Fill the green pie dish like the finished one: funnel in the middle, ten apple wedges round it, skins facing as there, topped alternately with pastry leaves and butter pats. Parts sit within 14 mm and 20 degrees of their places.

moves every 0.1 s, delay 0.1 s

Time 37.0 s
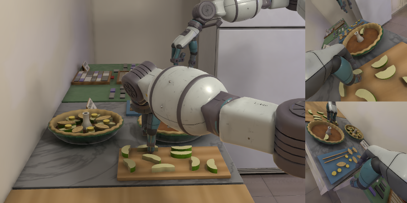C517 R532590655500600500416500446027t521525653i522591655m509555593e661520698 L498618523500600500502500400011t522464654i523420655m509446593e569567412

Lt500495500i501505500
Lt500498499i500502499
Lt500495498i500505498m500500498
Lt500494498i500506498m500501496
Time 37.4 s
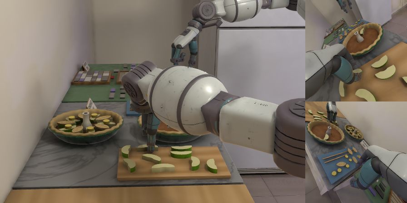C517 R532590655500600500416500446027t521525653i522591655m509555593e661520698 L498618523500600500502500400007t522462654i524423655m509446593e569567412

L500499500
L500495500m500500496
L501490501m500500496e499493500
L504484504m500500496e499487499
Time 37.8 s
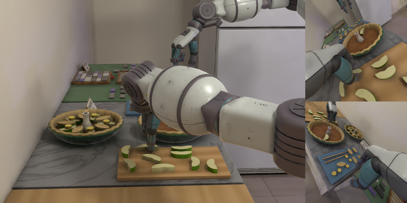C517 R532590655500600500416500446027t521525653i522591655m509555593e661520698 L498617523500600500502500400006t521461653i524424655m509446588e569566412

L507479510500498500500m500500496e499486499
L514476520500496500500
L521475530500495500500m500499497
L530478541500494500500
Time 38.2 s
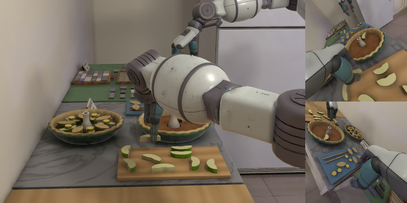C517 R532590655500600500416500446027t521525653i522591655m509555593e661520698 L502608528500600500506500400006t521461653i524424655m509446583e567561413

L536481548500492500500e491481513
L540487553500491500500e489480517
L540489555500490500500e487480522
L541496554500490500500e486485525
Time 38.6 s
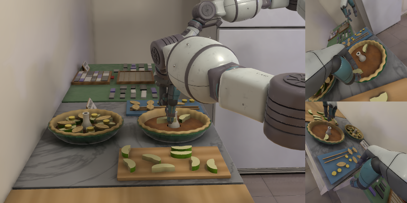C517 R532590655500600500416500446027t521525653i522591655m509555593e661520698 L515602544500600499515499401007t521461653i524424655m509445582e565555417

L539499552501491500500e486487528
L534506544501492500500
L527511536501494500500
L518517525501495500500
